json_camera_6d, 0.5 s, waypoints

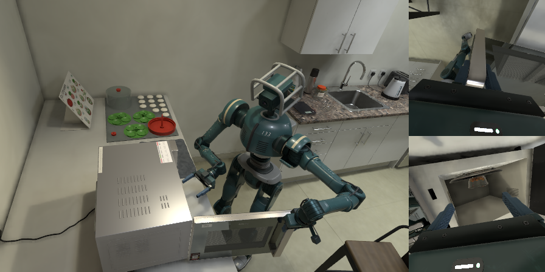R -68 272 1373, -76 44 -48, 65 51 -56, 110. L 352 385 1091, -15 59 79, -98 1 -20, 33. Base. Camera 2056, 11 -80 -59
{"right": {"position": [-0.068, 0.272, 1.373], "rotation": [-0.003, 0.740, 0.672, 0.651, 0.512, -0.560], "gripper": 0.110}, "left": {"position": [0.352, 0.385, 1.091], "rotation": [0.123, 0.805, -0.581, -0.981, 0.008, -0.196], "gripper": 0.033}, "base": [0.000, 0.000, 0.000]}

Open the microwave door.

{"right": {"position": [-0.094, 0.303, 1.323], "rotation": [-0.001, 0.741, 0.672, 0.654, 0.508, -0.560], "gripper": 0.110}, "left": {"position": [0.350, 0.410, 1.058], "rotation": [0.038, 0.794, -0.607, -0.990, -0.052, -0.130], "gripper": 0.020}, "base": [0.000, 0.000, 0.000]}
